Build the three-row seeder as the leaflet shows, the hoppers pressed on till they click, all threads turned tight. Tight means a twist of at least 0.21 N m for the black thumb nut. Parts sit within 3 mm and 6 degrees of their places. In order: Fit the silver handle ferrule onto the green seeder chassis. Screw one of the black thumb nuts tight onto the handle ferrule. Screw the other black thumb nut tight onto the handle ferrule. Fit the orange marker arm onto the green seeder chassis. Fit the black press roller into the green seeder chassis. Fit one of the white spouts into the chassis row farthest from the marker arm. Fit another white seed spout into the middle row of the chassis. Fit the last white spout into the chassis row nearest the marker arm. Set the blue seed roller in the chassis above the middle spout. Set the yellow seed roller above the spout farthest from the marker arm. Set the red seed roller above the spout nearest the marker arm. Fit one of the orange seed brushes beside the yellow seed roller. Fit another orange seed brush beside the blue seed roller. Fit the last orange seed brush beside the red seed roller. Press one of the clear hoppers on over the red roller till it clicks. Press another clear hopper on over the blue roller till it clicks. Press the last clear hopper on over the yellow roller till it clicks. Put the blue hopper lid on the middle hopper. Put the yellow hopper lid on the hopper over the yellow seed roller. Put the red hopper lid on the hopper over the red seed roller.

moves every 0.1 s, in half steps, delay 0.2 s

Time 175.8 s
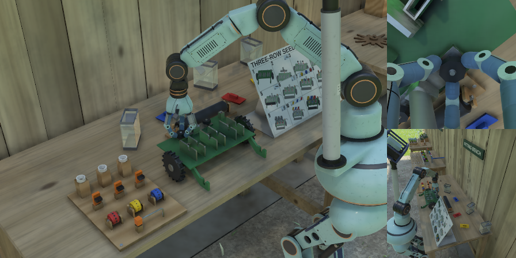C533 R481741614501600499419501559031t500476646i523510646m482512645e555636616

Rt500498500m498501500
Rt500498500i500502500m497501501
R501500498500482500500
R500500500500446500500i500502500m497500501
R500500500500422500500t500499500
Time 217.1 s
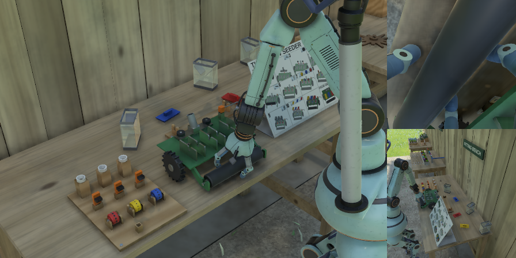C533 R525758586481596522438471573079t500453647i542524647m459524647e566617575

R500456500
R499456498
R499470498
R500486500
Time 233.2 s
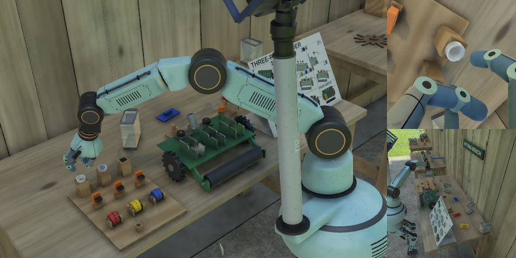C533 R406736559475595516439471574046t500529602i528516647m472516647e504650547

R483546496
R488552496500502500500
R497546498
R500526500
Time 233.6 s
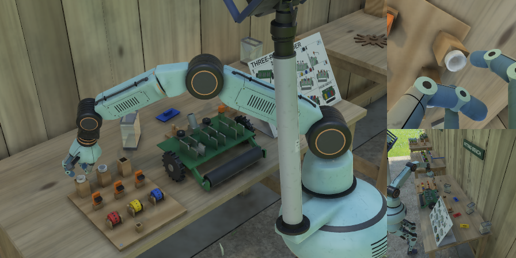C533 R404744558475595517440471575046t500528602i528516647m472516647e501655547

R500508500
hold
hold
Ri496498501m504498501
hold
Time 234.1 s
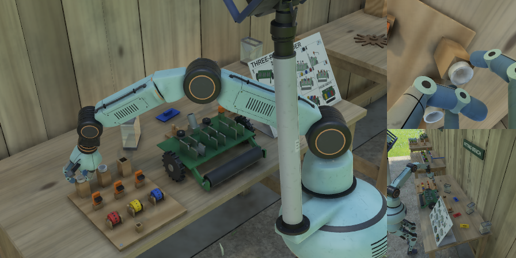C533 R404747558475595517440471575046t500529602i528516647m472516647e500657547

Ri496498501m504497501
Ri495497500m505497500
Ri494496499m506496499
Ri494497499
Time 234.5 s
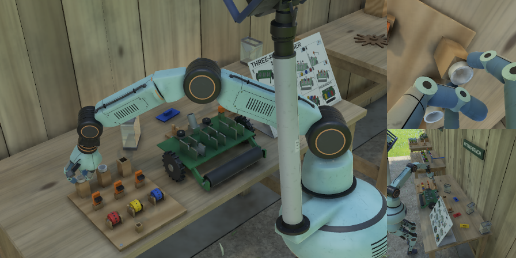C533 R404747558475595517440471575039t500529602i524514648m477513648e500657547

Ri493496498m504498499
Ri493497498m507497498
Ri492497497m508497497
Ri491497497m509497497
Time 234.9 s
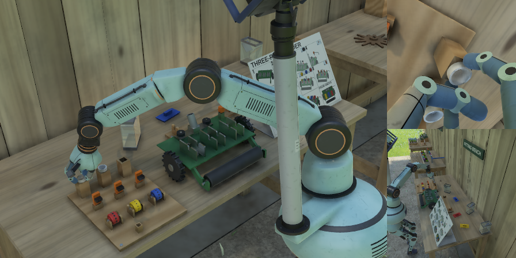C533 R404747558475595517440471575035t500528602i521511648m480511647e500657547

Ri490498497
Ri490499497m509497497
R500494500i489500496
R500460500
R500424500i489501496m509498496
R502410501m510500497
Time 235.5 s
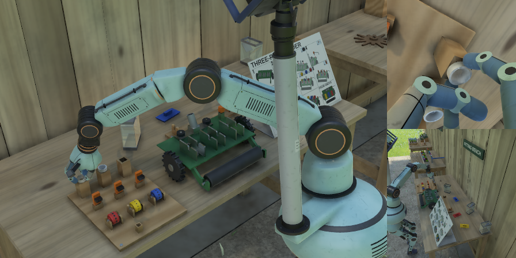C533 R404746558475595517440471575034t500529602i521512647m480510647e501655547

R508416503500504500500i490500497m511501496
R532434513497514498500
R563454525495528497500
R591470538493540495500
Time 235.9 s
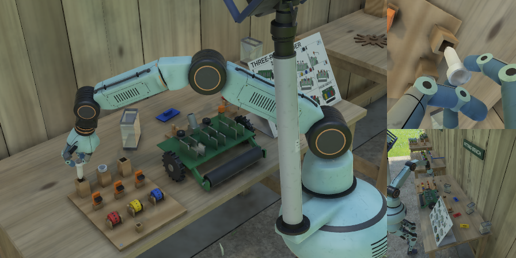C533 R405728559475595517442471576034t500529602i520513647m480510647e506646547

R608480545493548495500
R613484549493550495500
R614484550495552494500
R617484549495554494500
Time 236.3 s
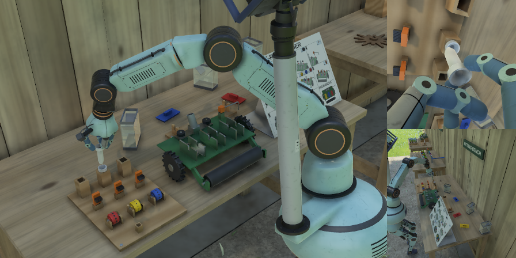C533 R430721568484597519473477593034t500528602i520513647m480511647e520630552

R617484549496552495500
R617482549499552494500
R616482548502552494500
R617484549502554494500
